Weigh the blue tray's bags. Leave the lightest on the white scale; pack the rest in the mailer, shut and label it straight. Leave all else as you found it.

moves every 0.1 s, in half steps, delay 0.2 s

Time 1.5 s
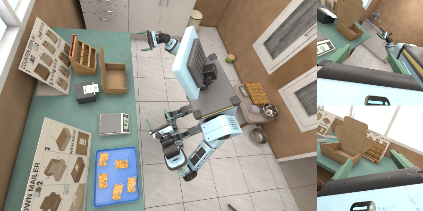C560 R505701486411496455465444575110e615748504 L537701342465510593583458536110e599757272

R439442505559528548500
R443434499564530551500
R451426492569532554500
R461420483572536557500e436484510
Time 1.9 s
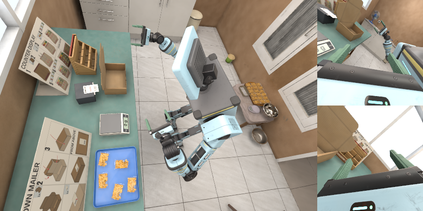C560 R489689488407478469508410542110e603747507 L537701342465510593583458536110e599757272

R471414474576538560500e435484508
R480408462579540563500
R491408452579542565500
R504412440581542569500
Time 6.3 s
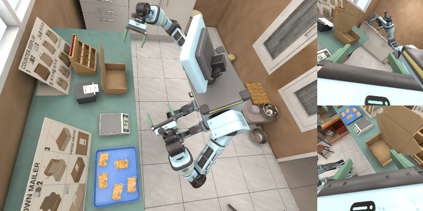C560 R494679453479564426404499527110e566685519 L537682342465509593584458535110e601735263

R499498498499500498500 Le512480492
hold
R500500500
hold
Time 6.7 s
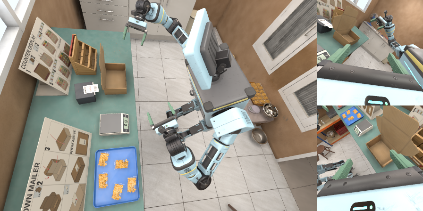C560 R494676453480564426404500527110e566681519 L537680342465510593583457536110e605726261

hold
B500499501
B501495502
L500500500 B502490504
B503485506
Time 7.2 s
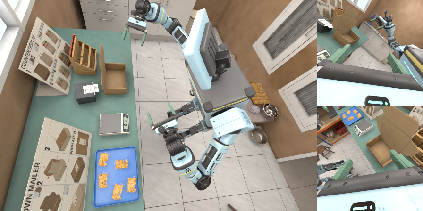C560 R494676453480564426404500527110e565682519 L537680342465510593583458536110e604726261

B504480509
B505475511
B505472512
B506469513
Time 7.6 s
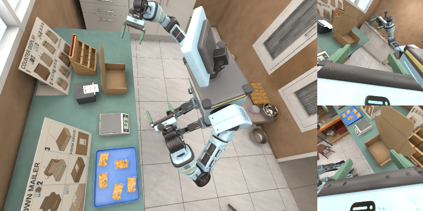C560 R490676456481564426403500525110e560681523 L535680346463510593583458537110e604726266

B507466515
B507465516
B507464516
B507464516
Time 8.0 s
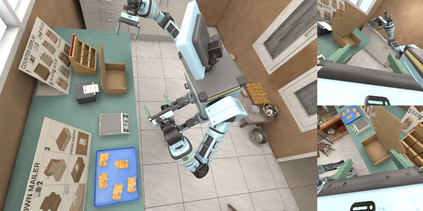C560 R481676462484564425402500521110e549681532 L531680354460510591581458541110e603726277

B507465516
B507466515
B506468514
B505471513
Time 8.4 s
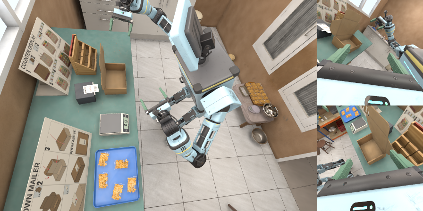C560 R471676470488564424401500516110e535681542 L525680364455510589579458545110e601726290

B505474511
B504478509
B503483507
B502489505
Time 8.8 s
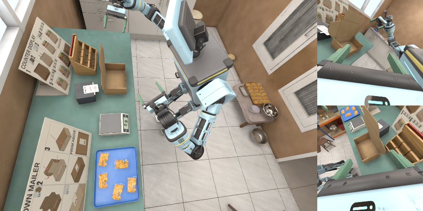C560 R462676475491564424401500512110e523682550 L520680372452510587577458548110e599726301

B501494503
hold
hold
hold
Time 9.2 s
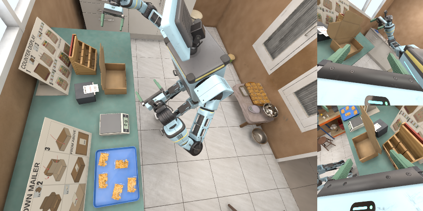C560 R458676477492564424401500511110e518682554 L518680375450510586576458549110e599726306

hold
hold
E505500
E525500
E557500
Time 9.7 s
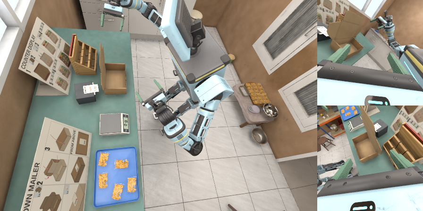C560 R458676477492564424401500511110e518681554 L518680375450510586576458549110e599726306

E590500
E616500
E626500
E620500
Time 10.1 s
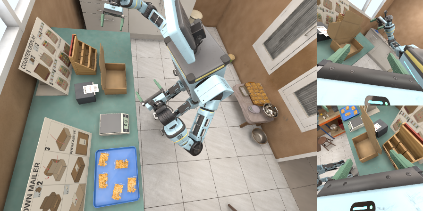C560 R458676477492564424401500511110e518681554 L518680375450510586576458549110e599726306

E598500
E563500
hold
hold
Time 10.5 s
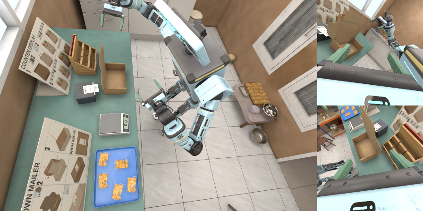C560 R458676477492564424401500511110e518681554 L518680375450510586576458549110e599726306

hold
hold
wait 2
L495510481497492497462
L489522460492484494500
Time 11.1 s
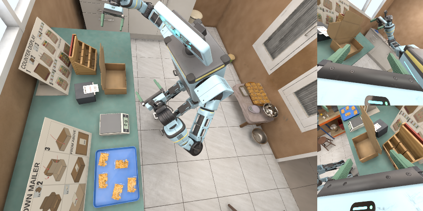C560 R458676477492564424401500511110e518681554 L518680375450510586576458549110e599726306

L483536435487476487500
L477546417484468485500
L478552407483462483500
L477552404481462482500
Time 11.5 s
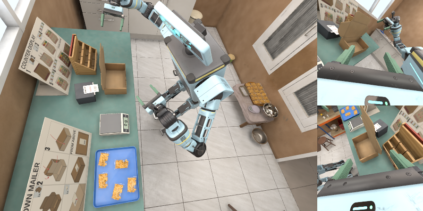C560 R458676477492564424401500511110e518681554 L516684366442517579568457559079e604724302

L476552403481462482500
L477552401481462482500
L478554400481462482500
L480552401481462482500
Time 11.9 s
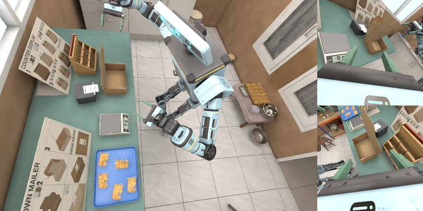C560 R458676477492564424401500511110e518681554 L511696346426535557543459581072e615717297

L480552401481462482500
L481552402481462485500
L483552401483460483500
L484552399481460482500
